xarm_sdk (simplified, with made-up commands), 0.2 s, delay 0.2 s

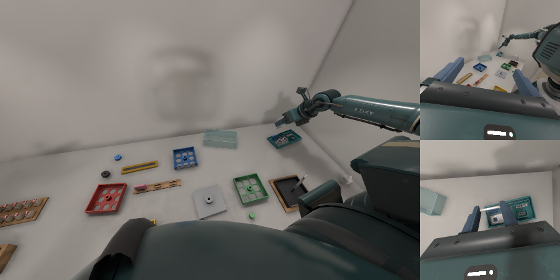R 444 -565 116, 55 -2 -83, -4 -100 0, 43. L 318 331 331, 32 -95 -7, -95 -32 -7, 110. Base. Head -25 45. Camera 103 -34 533, 64 -30 -71, -42 -91 0
right.set_servo_cartesian([444.4, -564.6, 116.1, -179.8, -33.4, -2.3])
right.set_gripper_position(335)
left.set_servo_cartesian([317.6, 330.8, 331.4, -136.4, -84.5, -115.0])
left.set_gripper_position(850)
base.move(0.0, 0.0, 0.0)
head.move(-25.0, 44.9)

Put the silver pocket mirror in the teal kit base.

right.set_servo_cartesian([446.3, -650.0, 95.2, -179.7, -33.9, -0.7])
right.set_gripper_position(297)
left.set_servo_cartesian([317.6, 330.7, 331.1, -136.6, -84.5, -114.9])
